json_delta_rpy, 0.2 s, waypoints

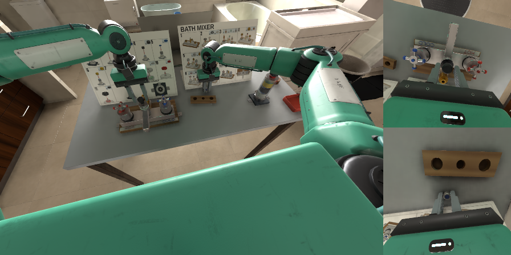R 667 -239 15, -1 0 -100, 1 100 0, 18. L 538 95 148, -14 0 -99, 0 100 0, 35. Base. Camera 123 -17 524, 52 -13 -85, -24 -97 0

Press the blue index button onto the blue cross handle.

{"right": {"position": {"x": -0.3, "y": 0.5, "z": 3.0}, "rotation": {"roll": -0.1, "pitch": -0.1, "yaw": 0.0}, "grip": 0.00}, "left": {"position": {"x": -0.4, "y": 0.0, "z": 3.6}, "rotation": {"roll": -0.1, "pitch": -0.1, "yaw": 0.0}}, "base": {"forward": 0.1, "left": 0.0, "turn_left": 0.0}}
